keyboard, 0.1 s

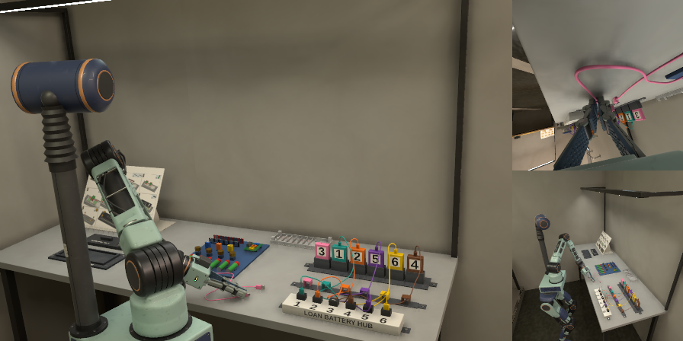R -98 773 1444, 84 54 7, -8 0 100, 5. Base. Camera 1644, -2 26 97, 100 6 0

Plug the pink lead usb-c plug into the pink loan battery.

> x5
